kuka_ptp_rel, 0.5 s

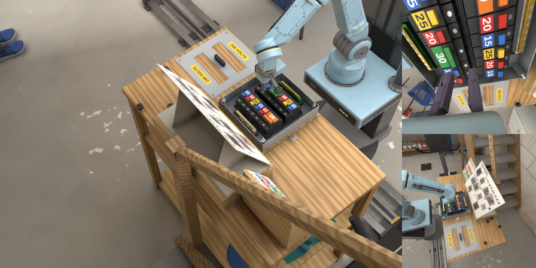R joints 11 14 7 114 -18 60 72, 473 -30 129, 1 0 -100, 100 0 1, 25. Torso joints 452. Base. Camera 1255 812 1613, -27 -47 -84, -81 59 -6

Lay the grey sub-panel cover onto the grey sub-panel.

PTP_REL {A1 0.06, A2 0.00, A3 0.02, A4 0.00, A5 0.08, A6 0.00, A7 -0.09}
SET_base({forward 0.0, left -13.7, turn_left -0.01})
